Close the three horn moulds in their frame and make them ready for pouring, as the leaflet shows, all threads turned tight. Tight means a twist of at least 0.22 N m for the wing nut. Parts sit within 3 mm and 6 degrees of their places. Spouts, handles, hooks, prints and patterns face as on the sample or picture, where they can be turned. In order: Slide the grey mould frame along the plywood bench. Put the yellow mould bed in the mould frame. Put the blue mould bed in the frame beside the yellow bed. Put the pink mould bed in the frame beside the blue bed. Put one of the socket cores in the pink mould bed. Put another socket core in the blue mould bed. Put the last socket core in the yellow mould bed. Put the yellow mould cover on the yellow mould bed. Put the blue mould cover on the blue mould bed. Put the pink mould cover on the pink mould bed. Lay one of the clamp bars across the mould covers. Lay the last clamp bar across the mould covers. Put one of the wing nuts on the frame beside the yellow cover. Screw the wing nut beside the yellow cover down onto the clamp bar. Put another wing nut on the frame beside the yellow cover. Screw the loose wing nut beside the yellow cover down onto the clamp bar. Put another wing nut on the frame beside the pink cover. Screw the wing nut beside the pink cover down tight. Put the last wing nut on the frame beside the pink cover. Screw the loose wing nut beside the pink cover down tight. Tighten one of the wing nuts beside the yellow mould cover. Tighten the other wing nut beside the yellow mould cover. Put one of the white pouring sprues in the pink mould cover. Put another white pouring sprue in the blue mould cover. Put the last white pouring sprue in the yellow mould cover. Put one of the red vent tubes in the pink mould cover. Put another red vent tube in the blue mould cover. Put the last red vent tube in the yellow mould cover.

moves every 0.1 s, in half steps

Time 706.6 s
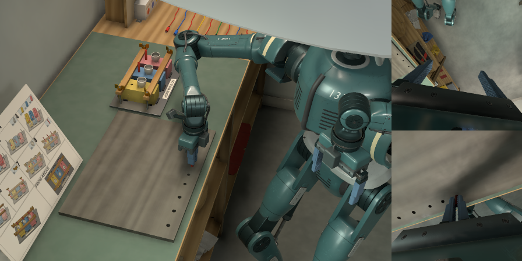C541 R511823586500600500542500591006e505768661 L588748492500600500557500418110e663699483

R500496500500500500497
R500490500
R499478502
R494468506e497480508
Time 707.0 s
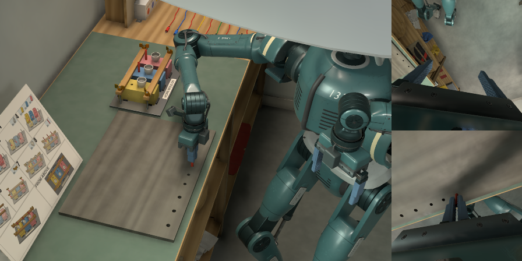C541 R510819586500600500542500591006e505767661 L588748492500600500557500418110e663699483

R468466532e506468532
R442470559500502500500
R429478573
R423486579500502500500
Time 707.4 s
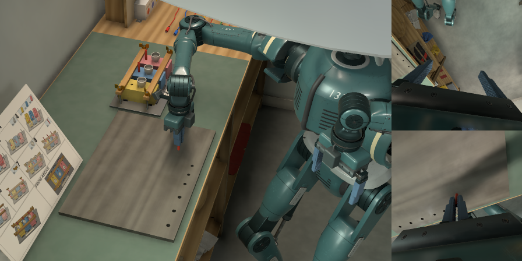C541 R498813599500600500543500590006e509761671 L588748492500600500557500418110e663699483

R420490581500502500500
R422490581500502500500
R422490581499504502500
R424490582
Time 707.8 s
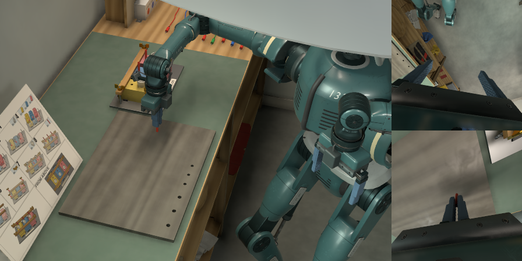C541 R480811617500600499545500589006e516756682 L588748492500600500557500418110e663699483

R427490585502502501500
R430488588502504501500
R435488594
R443486595500502500500
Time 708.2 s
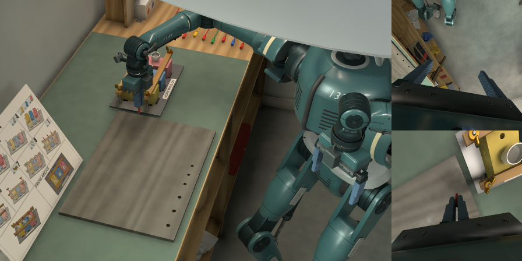C541 R465808637501600500547500588006e520753687 L588748492500600500557500418110e663699483

R454484600
R465484604501502503500
R479484607501504503500
R488484606
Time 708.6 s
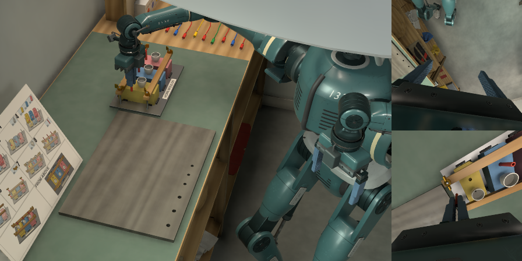C541 R459805660500600500549500587006e526750692 L588748492500600500557500418110e663699483

R494494580
R495506551
R497512527
R499512508
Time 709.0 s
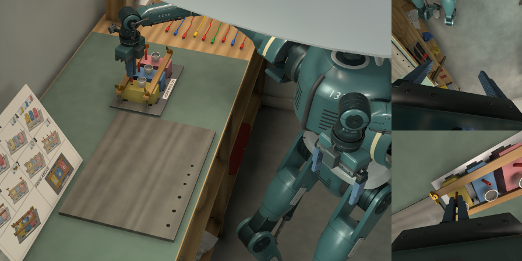C541 R458806670500600500549500587006e529748695 L588748492500600500557500418110e663699483

R500508500
hold
hold
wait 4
R500504500
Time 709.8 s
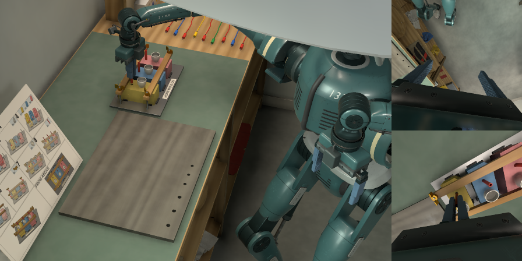C541 R458807670500600500549500587006e529748695 L588748492500600500557500418110e663699483

R500506500
R500508500
R500506500
R500504500
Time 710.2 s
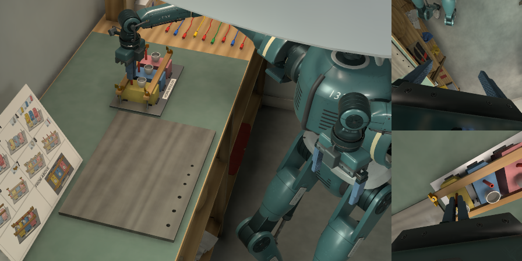C541 R458808670500600500549500587006e529748695 L588748492500600500557500418110e663699483

hold
R500502500
R500502500
R500502500
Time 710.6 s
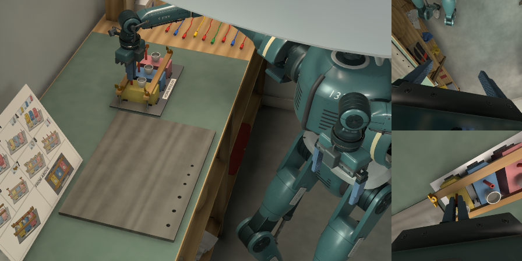C541 R458809670500600500549500587006e529749695 L588748492500600500557500418110e663699483

R500502500
R500504500
R500506500
R500506500
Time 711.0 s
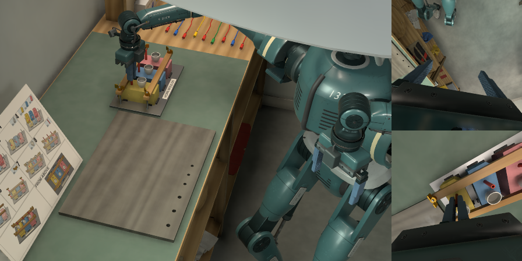C541 R458809670500600500549500587006e529749695 L588748492500600500557500418110e663699483

hold
hold
hold
R500502500
R500506500
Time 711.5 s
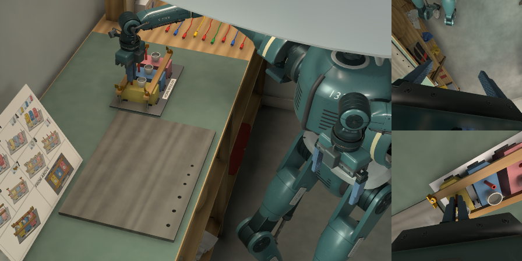C541 R458810670500600500549500587006e529749695 L588748492500600500557500418110e663699483

R500510500
R501510498
hold
R500502500
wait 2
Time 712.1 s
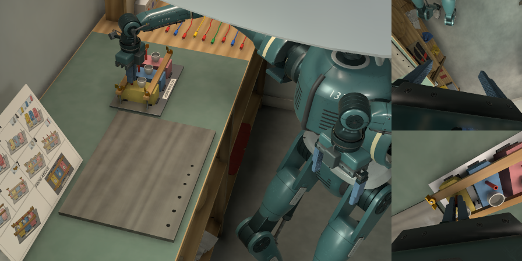C541 R458812670500600500549500587006e529749695 L588748491500600500557500418110e663699483

R500502500500500500509
hold
hold
hold
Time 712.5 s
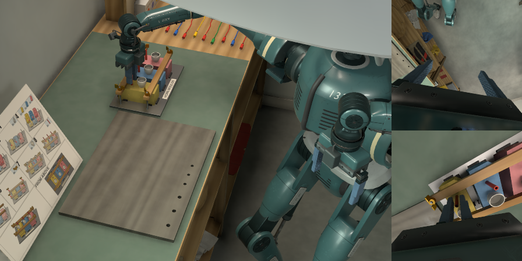C541 R458812670500600500549500587015e529749695 L588748492500600500557500418110e663699483

hold
hold
hold
hold
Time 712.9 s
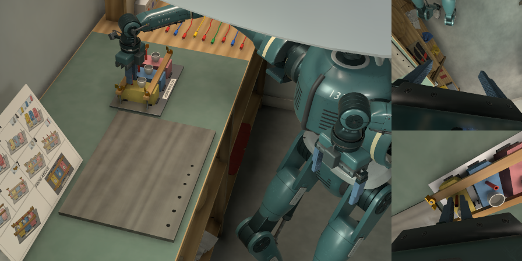C541 R458812670500600500549500587015e529749695 L588748492500600500557500418110e663699483

R500496500
R500488500
R500478500
R501466498500500500540
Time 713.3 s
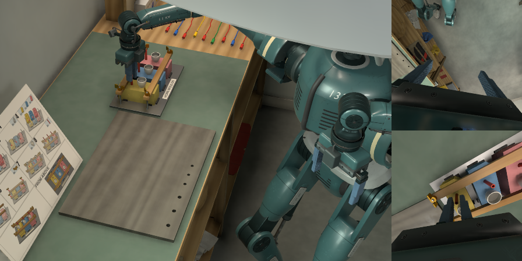C541 R458808670500600500549500587015e529749695 L588748492500600500557500418110e663699483

R505448491500500500540
R515436482500500500540
R535438453500500500540
R555448426500500500540
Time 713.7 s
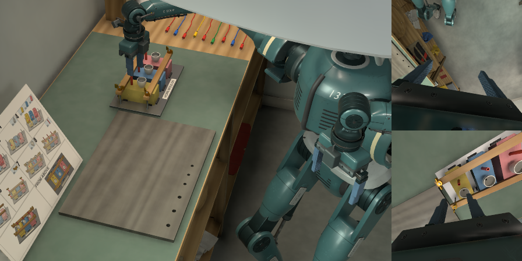C541 R464795662500600500549500587050e531747696 L588748492500600500557500418110e663699483

R565458412501500498534
R567464407
R567466407
R566468410500500500500
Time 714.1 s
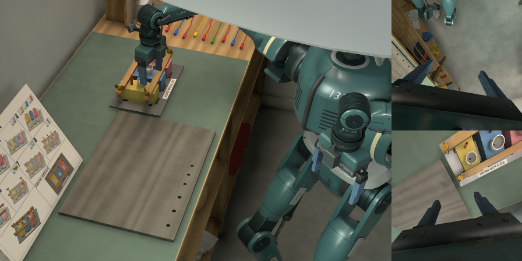C541 R478787643499600501549500587080e530747696 L588748492500600500557500418110e663699483

R555472424
R543478443
R527488463
R513494479
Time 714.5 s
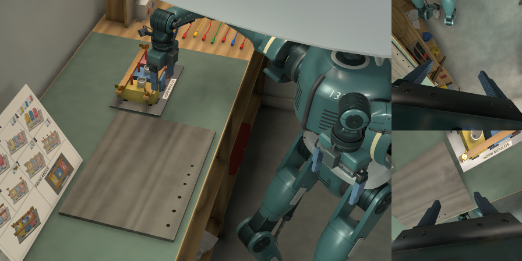C541 R486783632499600501549500587080e526749692 L588748491500600500557500418110e663699483

hold
hold
hold
hold
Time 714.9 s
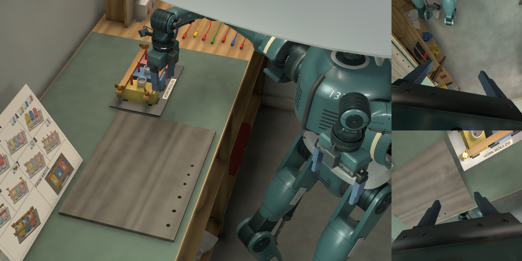C541 R486783631499600501549500587080e525749692 L588748492500600500557500418110e663699483

hold
hold
hold
hold
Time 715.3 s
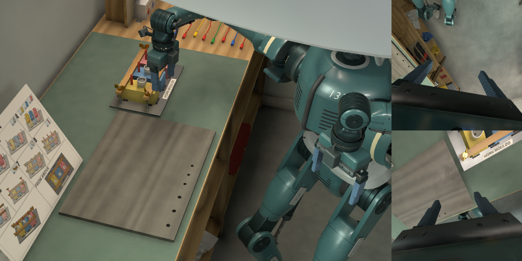C541 R486783631499600501549500587080e525749692 L588748492500600500557500418110e663699483

done
